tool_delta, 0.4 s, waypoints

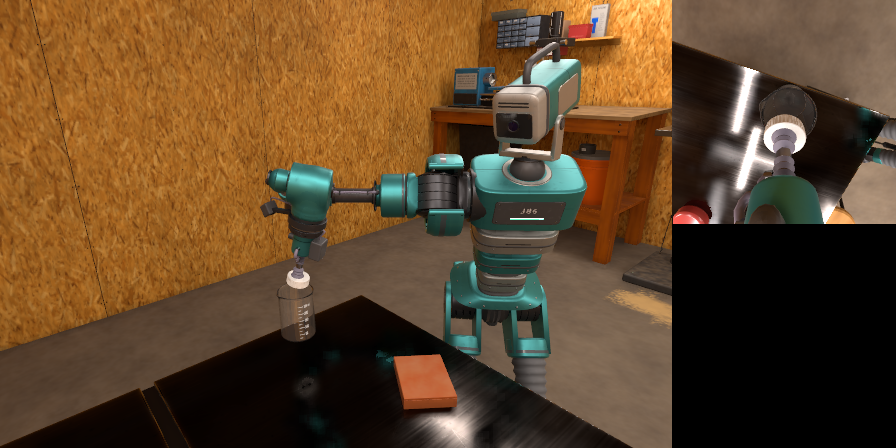R -87 361 741, -23 97 9, 36 0 93, 0. Camera 489, -1 33 94, 100 4 0

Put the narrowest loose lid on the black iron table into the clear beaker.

R514504504501502498500
